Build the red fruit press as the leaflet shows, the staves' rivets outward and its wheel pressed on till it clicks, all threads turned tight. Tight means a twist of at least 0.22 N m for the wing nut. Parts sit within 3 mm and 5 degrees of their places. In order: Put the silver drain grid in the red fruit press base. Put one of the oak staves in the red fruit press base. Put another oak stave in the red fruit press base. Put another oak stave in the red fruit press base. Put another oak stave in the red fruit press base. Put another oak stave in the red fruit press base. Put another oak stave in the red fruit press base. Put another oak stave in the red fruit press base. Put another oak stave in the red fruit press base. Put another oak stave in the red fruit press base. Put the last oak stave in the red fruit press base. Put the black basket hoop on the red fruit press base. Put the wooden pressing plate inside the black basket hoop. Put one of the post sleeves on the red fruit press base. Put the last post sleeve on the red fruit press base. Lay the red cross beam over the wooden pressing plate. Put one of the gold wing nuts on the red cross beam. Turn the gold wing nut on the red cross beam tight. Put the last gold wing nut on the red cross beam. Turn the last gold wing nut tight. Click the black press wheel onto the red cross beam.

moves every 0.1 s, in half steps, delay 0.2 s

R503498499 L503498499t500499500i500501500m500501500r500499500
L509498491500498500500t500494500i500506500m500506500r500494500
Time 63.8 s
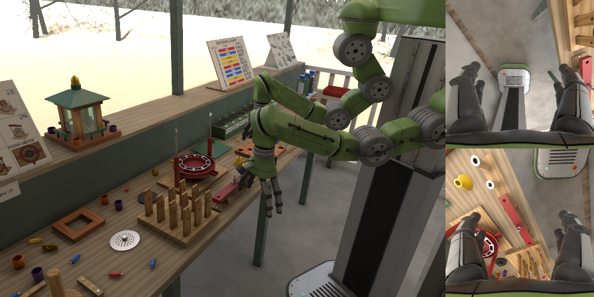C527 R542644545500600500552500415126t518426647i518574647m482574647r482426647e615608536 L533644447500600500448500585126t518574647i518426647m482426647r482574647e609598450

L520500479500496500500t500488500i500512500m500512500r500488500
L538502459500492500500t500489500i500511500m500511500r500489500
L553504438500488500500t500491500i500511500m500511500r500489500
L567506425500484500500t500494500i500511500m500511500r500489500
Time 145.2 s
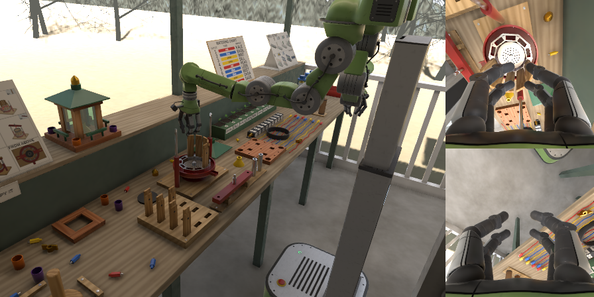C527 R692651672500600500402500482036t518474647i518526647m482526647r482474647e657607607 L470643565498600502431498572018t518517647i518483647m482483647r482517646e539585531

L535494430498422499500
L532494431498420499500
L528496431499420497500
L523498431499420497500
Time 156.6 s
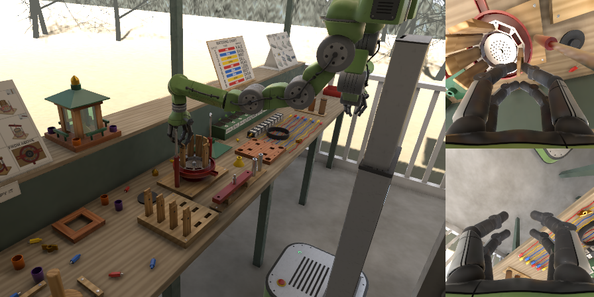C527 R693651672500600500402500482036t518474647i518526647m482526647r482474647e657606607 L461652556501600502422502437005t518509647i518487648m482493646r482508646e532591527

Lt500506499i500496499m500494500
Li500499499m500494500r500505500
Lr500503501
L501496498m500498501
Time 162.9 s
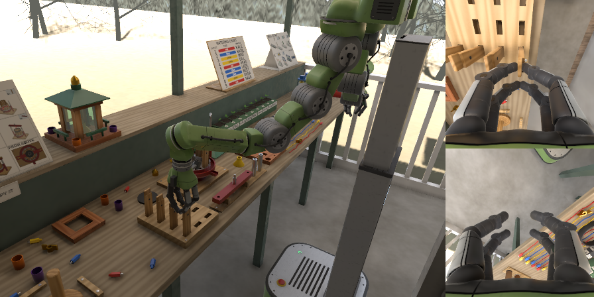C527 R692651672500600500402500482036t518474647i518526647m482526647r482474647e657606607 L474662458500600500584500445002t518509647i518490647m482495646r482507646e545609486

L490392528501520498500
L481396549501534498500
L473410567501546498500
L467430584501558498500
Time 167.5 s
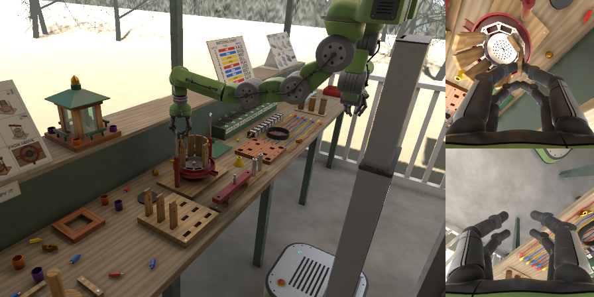C527 R692651672500600500402500482036t518474647i518526647m482526647r482474647e657606607 L460648566501600500400501496002t518509647i518491647m482495646r482507646e530587533

hold
hold
L501506498
L501514498
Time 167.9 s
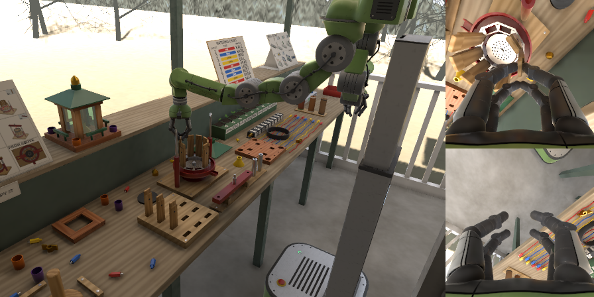C527 R693651672500600500402500482036t518474647i518526647m482526647r482474647e657606607 L460649566501600500400501496002t518509647i518491647m482495646r482507646e530587533

L501518498
L502514496t500493497i500510496m500509496r500491496
L504508497t500498499i500504499m500503499r500497499
L504502497t500501500i500499500m500499500r500501500
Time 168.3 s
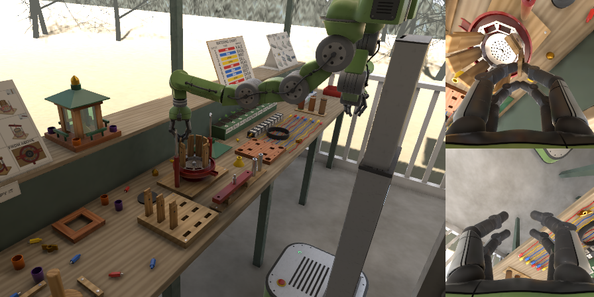C527 R692651672500600500402500482036t518474647i518526647m482526647r482474647e657606607 L460652566501600500400501496002t518509647i518491647m482495646r482507646e530588533

Lt500501500i500499500m500499500r500501500
Lt500502500i500498500m500498500r500502500
Lt500502500i500498500m500498500r500502500
Lt500505500i500495500m500493500r500506500
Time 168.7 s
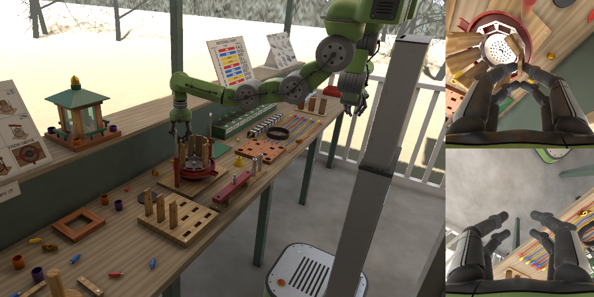C527 R693651672500600500402500482036t518474647i518526647m482526647r482474647e657606607 L460652566501600500400501496006t518510647i518489647m482494647r482508646e530589533

Li500496500m500492500
L501498498
Lr500502500
L501496498
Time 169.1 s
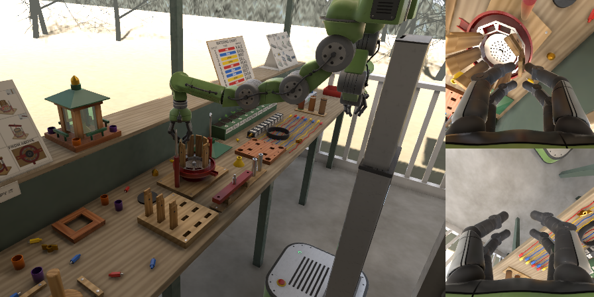C527 R692651672500600500402500482036t518474647i518526647m482526647r482474647e657606607 L460653566501600500400501496015t518515647i518485647m482487647r482514646e530589533

L501482498r500501500
L502462496
L506436489
L512416481500504500500
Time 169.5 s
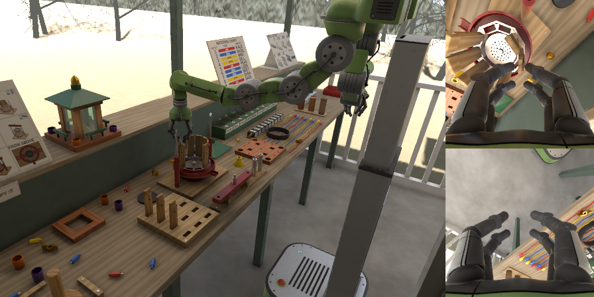C527 R692651672500600500402500482036t518474647i518526647m482526647r482474647e657606607 L460649566501600500400501496016t518516647i518484647m482485647r482515646e530588533

L527416462500508500500
L542430438500512500500t500501500i500499499m500498500r500502500
L553452417498516499500
L557472401499520497500
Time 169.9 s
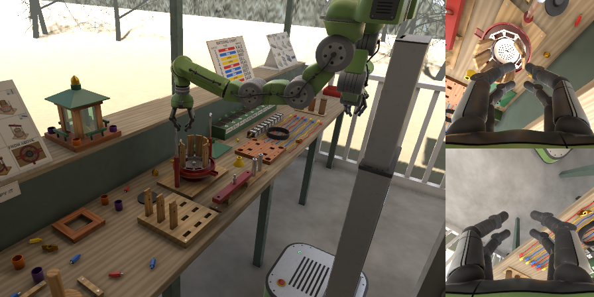C527 R692651672500600500402500482036t518474647i518526647m482526647r482474647e657606607 L464634561499600501400499499016t518516647i518484647m482485647r482515646e533586531

L551492391499522497500
L538504386499522497500
L519516383497522496500
L503526384497522496500
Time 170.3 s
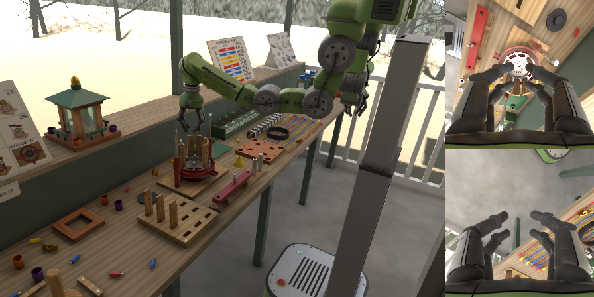C527 R693651672500600500402500482036t518474647i518526647m482526647r482474647e657606607 L474629541499600501401498513017t518517647i518483646m482483647r482517646e544589520

L489534383496522498500
L484536385498522499500
L481536386500522500500
L483536387499520502500
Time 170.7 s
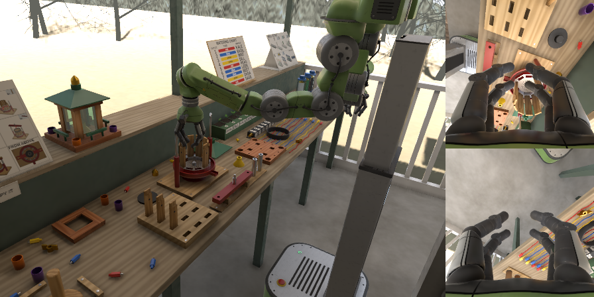C527 R692651672500600500402500482036t518474647i518526647m482526647r482474647e657606607 L474635517500600500404500529017t518517647i518483646m482483647r482517646e548591510

L483536387497520501500
L482534389497522501500
L483536391499520502500
L484542399499518502500
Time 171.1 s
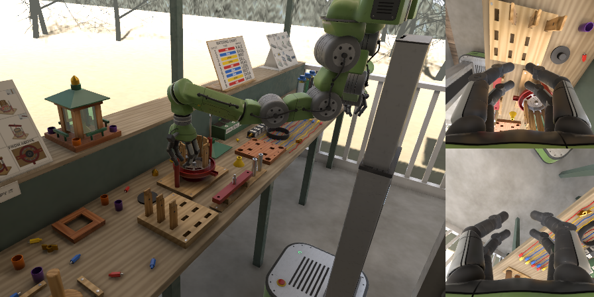C527 R693651672500600500402500482036t518474647i518526647m482526647r482474647e657606607 L470644490501600500411501545017t518517647i518483646m482483647r482517646e545593499

L489554422499514502500
L492560451499510502500
L499554477
L499538493
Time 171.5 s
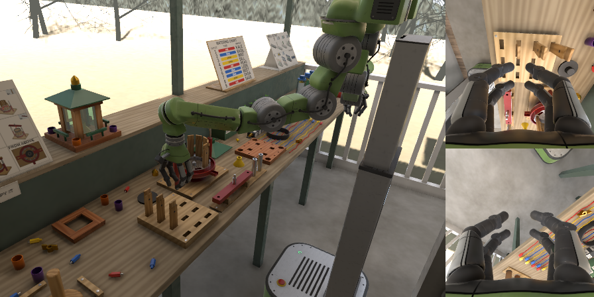C527 R692651672500600500402500482036t518474647i518526647m482526647r482474647e657606607 L467655474501600501416501555017t518517647i518483646m482483647r482517646e541594492

L502520501498500504500
L502506501
hold
hold
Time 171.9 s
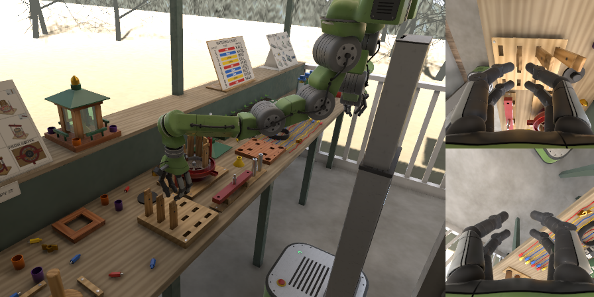C527 R692651672500600500402500482036t518474647i518526647m482526647r482474647e657606607 L466660473500600500417500555017t518517647i518483646m482483647r482517646e541596492

hold
hold
hold
L502498501
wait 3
L502514501
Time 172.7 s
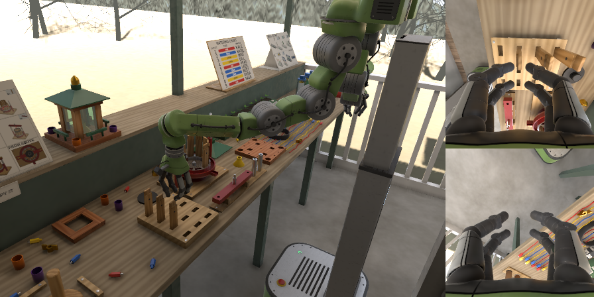C527 R692651672500600500402500482036t518474647i518526647m482526647r482474647e657606607 L466660473500600500417500555017t518517647i518483646m482483647r482517646e541597492

L504526502
L504530500
L503524499t500496500i500502500m500503500r500498500
L503516499t500494500i500504500m500505500r500495500
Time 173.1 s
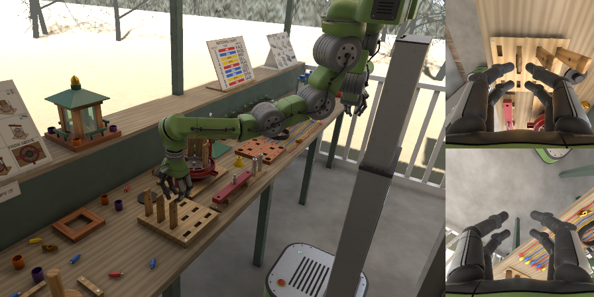C527 R692651672500600500402500482036t518474647i518526647m482526647r482474647e657606607 L467664473500600500417500555017t518517647i518483646m482483647r482517646e541597492

Lt500494500m500505500
Lt500494500i500504500m500506500r500495500
Lt500494500i500504500m500506500r500495500
Lt500494500i500504500m500506500r500495500
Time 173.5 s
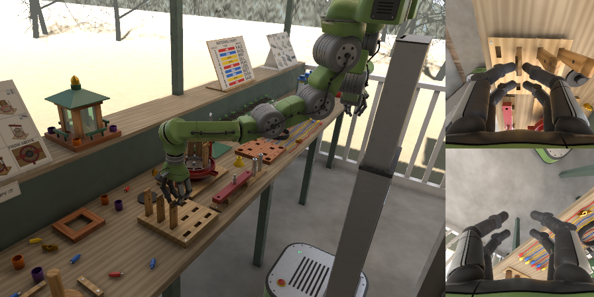C527 R692651672500600500402500482036t518474647i518526647m482526647r482474647e657606607 L467667473500600500417500555008t518510647i518486646m482487647r482513646e541599492

Lt500500499i500499500m500506499r500495500
Lm500504500r500495500
Lt500495498i500505498m500503498r500497498
Lt500490497i500511496m500508496r500493496
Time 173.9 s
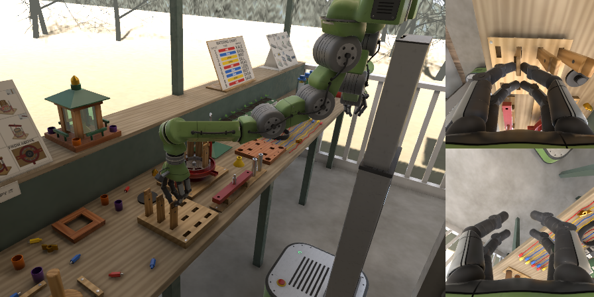C527 R692651672500600500402500482036t518474647i518526647m482526647r482474647e657606607 L467667473500600500417500555005t518508647i518486647m482494647r482508647e541599492

Lt500488496i500515494m500513493r500488494
Li500516494
L503496499
L501482498
L500464500i500515494
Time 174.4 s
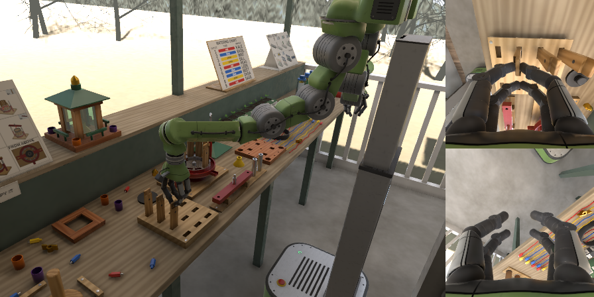C527 R692651672500600500402500482036t518474647i518526647m482526647r482474647e657606607 L467667473500600500417500555002t518505647i518487647m482495646r482506646e541599492

L501440503500504500500
L503426511500508500500
L506432531500516500500
Re500502500 L508448554501526498500e507476522
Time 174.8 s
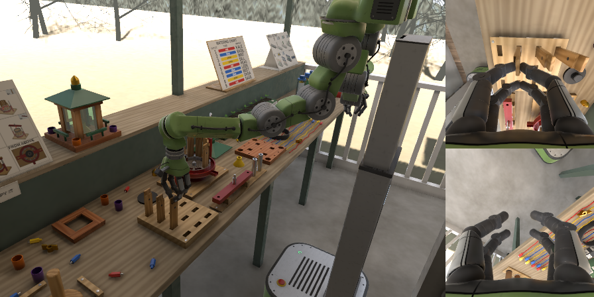C527 R692651672500600500402500482036t518474647i518526647m482526647r482474647e657606607 L466660474500600500417500556002t518505647i518487647m482495646r482506646e542597492

L510466580501542498500
L512474597501552498500
L514480609501558498500
L515478612500560500500
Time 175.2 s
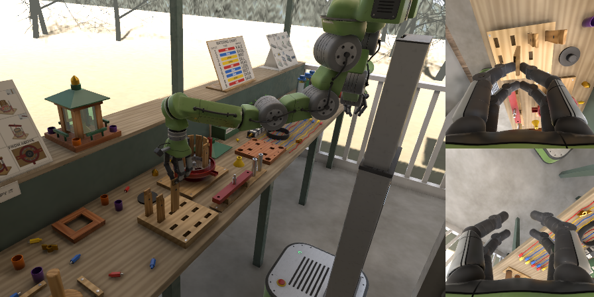C527 R692651672500600500402500482036t518474647i518526647m482526647r482474647e657607607 L468648487500600500433500574002t518505647i518487647m482495646r482506646e545593499

L515480612500560500500
L515480612501560498500
L513478613501560498500
L514480611503558499500
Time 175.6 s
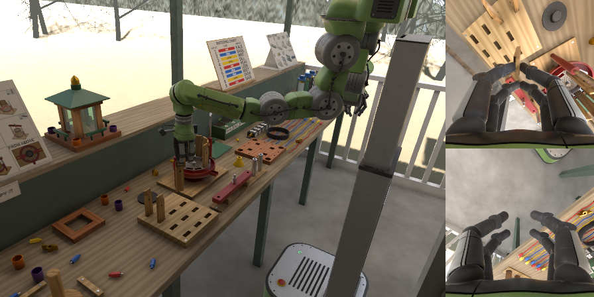C527 R692651672500600500402500482036t518474647i518526647m482526647r482474647e657607607 L471644511500600499470501595002t518505647i518487647m482495646r482506646e547591508

L512482601503554499500
L511484587503546499500
L508492566502536501500
L508504545502524501500
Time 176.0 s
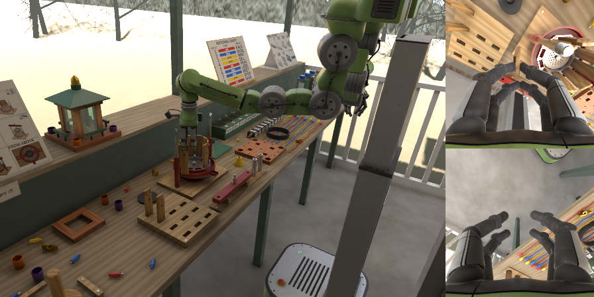C527 R692651672500600500402500482036t518474647i518526647m482526647r482474647e657607607 L473641531500600499506501600002t518505647i518487647m482495646r482506646e547588515

L506518523500514500500
L502524508
L501518498
hold
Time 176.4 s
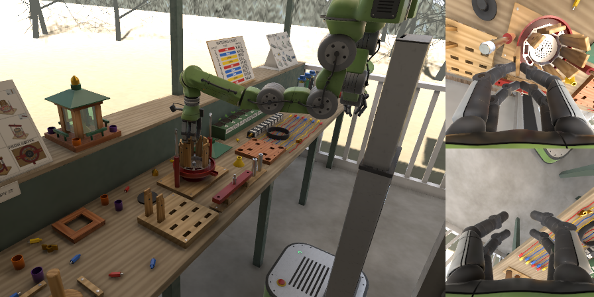C527 R693651672500600500402500482036t518474647i518526647m482526647r482474647e657607607 L474641542500600499526501597002t518505647i518487647m482495646r482506646e547588519

L502500496502500501500
L501498498
hold
hold
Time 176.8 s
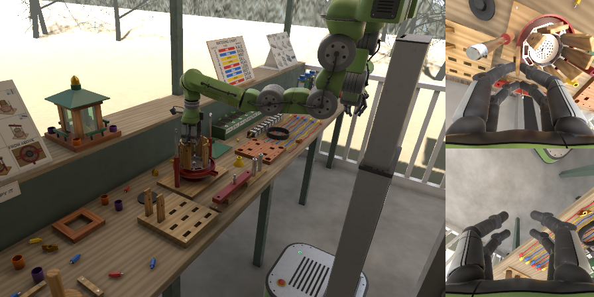C527 R692651672500600500402500482036t518474647i518526647m482526647r482474647e657606607 L474644542500600500526500596002t518505647i518487647m482495646r482506646e548589519

hold
hold
hold
L500498496
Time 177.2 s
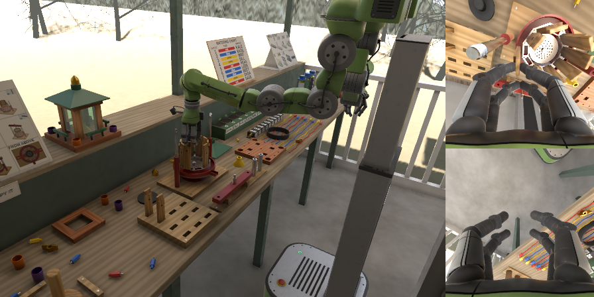C527 R692651672500600500402500482036t518474647i518526647m482526647r482474647e657607607 L474644542500600500527500596002t518505647i518487647m482495646r482506646e548589519

hold
hold
hold
L504500509
L508500520498500499500
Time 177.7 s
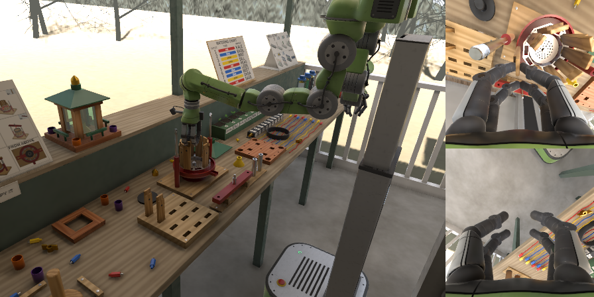C527 R692651672500600500402500482036t518474647i518526647m482526647r482474647e657607607 L474644542500600500526500596002t518505647i518487647m482495646r482506646e547589519

L508500527
L508502527498500499500
L506508519
L503512511
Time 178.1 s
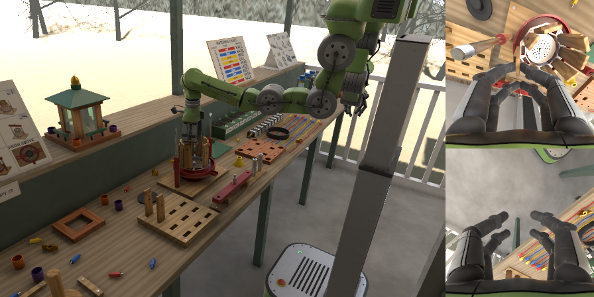C527 R692651672500600500402500482036t518474647i518526647m482526647r482474647e657607607 L475644545500600499526501596002t518505647i518487647m482495646r482506646e547589520

L503512504
L503512499
L502512496
L501510498
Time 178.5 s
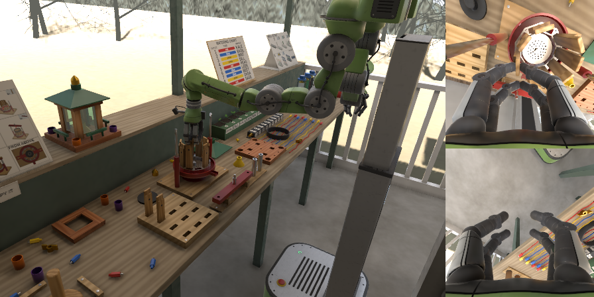C527 R692651672500600500402500482036t518474647i518526647m482526647r482474647e657607607 L476646549501600498527501596002t518505647i518487647m482495646r482506646e547590522

L501506498
L501502498499500502500
hold
hold
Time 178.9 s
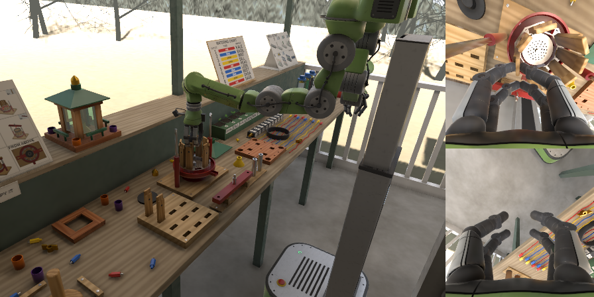C527 R692651672500600500402500482036t518474647i518526647m482526647r482474647e657607607 L476649549501600498527501596002t518505647i518487647m482495646r482506646e547591522

L502506496
L502514496
L501518498
L498516499t500492496i500511496m500509496r500491496
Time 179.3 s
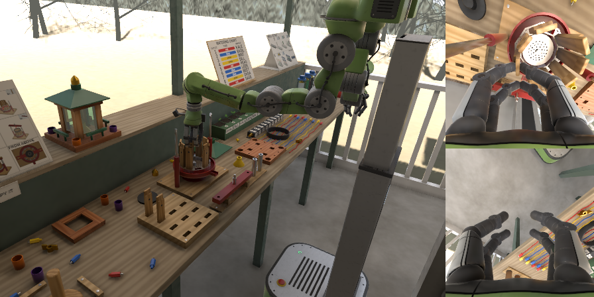C527 R693651672500600500402500482036t518474647i518526647m482526647r482474647e657607607 L476649549500600498527502596002t518505647i518487647m482495646r482506646e548591522

L501510498t500497499i500504499m500503499r500497499
Lt500501500i500499500m500499500r500501500
Li500499500m500499500r500501500
Lt500502500i500498500m500498500r500502500
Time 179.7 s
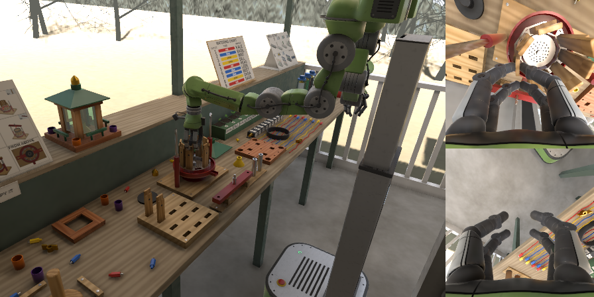C527 R692651672500600500402500482036t518474647i518526647m482526647r482474647e657606607 L476652549500600498526502596002t518505647i518487647m482495646r482507646e548592522

Lt500502500i500498500m500498500r500502500
Lt500507500i500495500m500494500r500505500
Lt500508499i500495499m500493500r500506500
Li500498499m500494500
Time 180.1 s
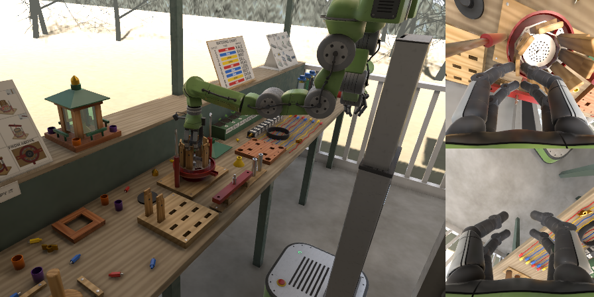C527 R692651672500600500402500482036t518474647i518526647m482526647r482474647e657607607 L476653548500600498526502596010t518510647i518483647m482491646r482510646e548593522

Li500501499
L501496498i500504500m500498500
L501482498
L501466498500498500500
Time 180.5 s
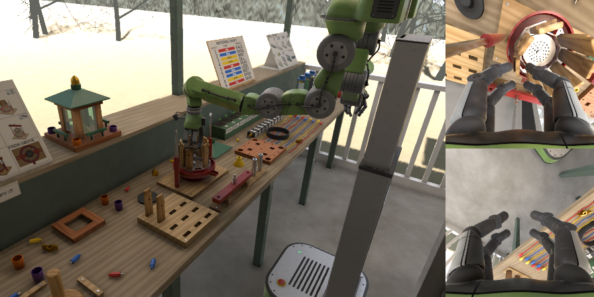C527 R693651672500600500402500482036t518474647i518526647m482526647r482474647e657607607 L476652548500600498526502596017t518516646i518482646m482485646r482515646e548593522

L504460493501492498500
L505462487499484497500t500501500i500499500m500498500r500502500
L507478474500470496500
L508494464500452496500
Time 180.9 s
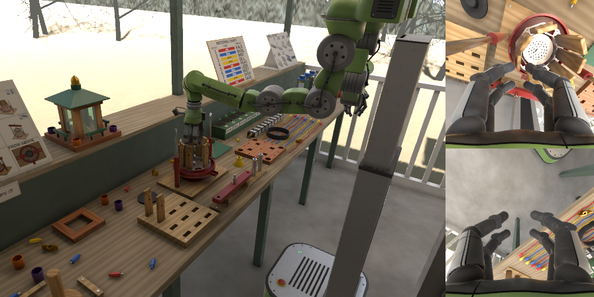C527 R692651672500600500402500482036t518474647i518526647m482526647r482474647e657607607 L476646548500600498523502597015t518516646i518485646m482485646r482515646e548590522

L512502452501436494500
L514504444501426494500
L514506439502422492500
L514506439502422492500
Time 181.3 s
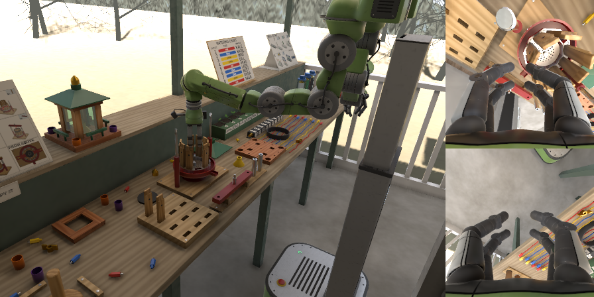C527 R692651672500600500402500482036t518474647i518526647m482526647r482474647e657607607 L478644540504600500485501599017t518517646i518483647m482483646r482517646e548591519

L511504440504422493500
L508504443506422494500
L501506446506422494500
L496506448506420494500
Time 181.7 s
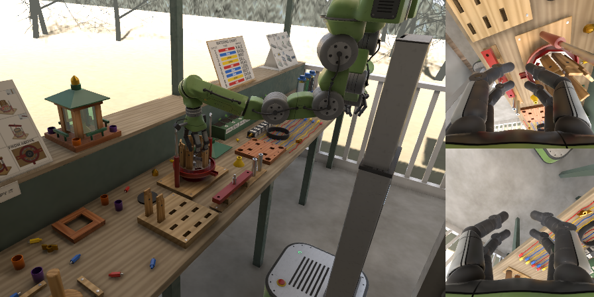C527 R692651672500600500402500482036t518474647i518526647m482526647r482474647e657606607 L480646528508600506434501575017t518517646i518483647m482483646r482517646e550594512

L491504448506420497500
L488504451507422499500
L484506453507422499500
L480504453507420499500
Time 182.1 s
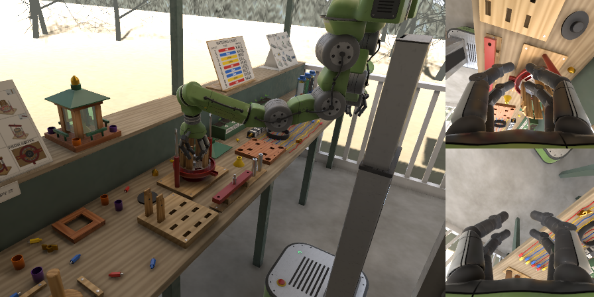C527 R692651672500600500402500482036t518474647i518526647m482526647r482474647e657606607 L479647517505599515404501526017t518517646i518483647m482483646r482517646e552599507

L476504456506420501500
L473506456505422503500
L473506456507422504500
L475504457506420506500
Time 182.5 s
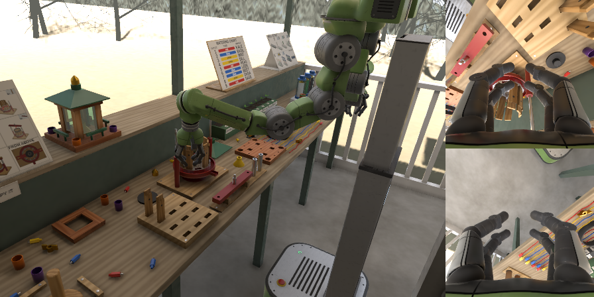C527 R692651672500600500402500482036t518474647i518526647m482526647r482474647e657606607 L474648508495598520405501469017t518517646i518483647m482483646r482517646e552604502

L474504459504420505500
L474504459503420506500
L474504459502420508500
L473504461502420508500
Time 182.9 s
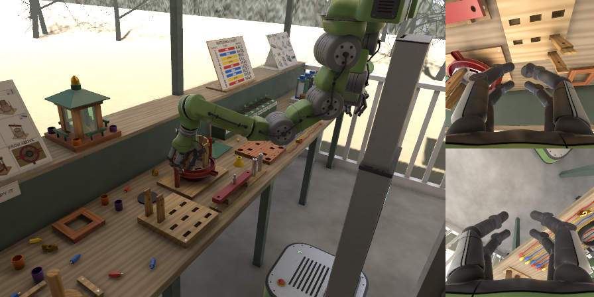C527 R692651672500600500402500482036t518474647i518526647m482526647r482474647e657607607 L468649500481597517437501423017t518517646i518483647m482483646r482517646e553608500

L473504461502420508500
L473504461500420509500
L473506461498420508500
L471504460498420508500
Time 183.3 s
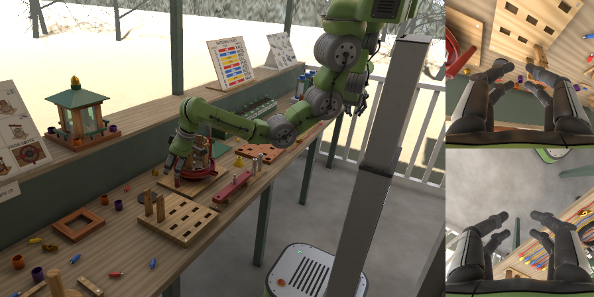C527 R692651672500600500402500482036t518474647i518526647m482526647r482474647e657607607 L461651490468595501497500400017t518517646i518483647m482483646r482517646e554611500

L471504460498420508500
L470504462496422507500
L473504465494424506500
L475504466494430506500
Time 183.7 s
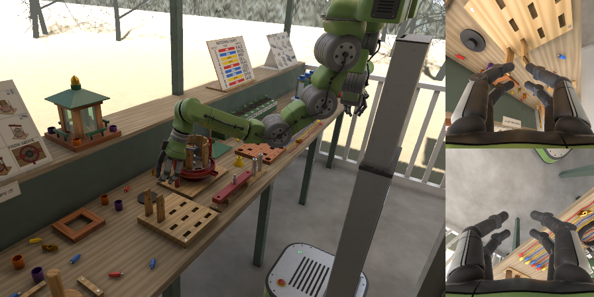C527 R692651672500600500402500482036t518474647i518526647m482526647r482474647e657607607 L454652481469593481552500414017t518517646i518483647m482483646r482517646e548610501

L480512474495444504500
L485518481495462504500
L495526488498480504500
L500526496
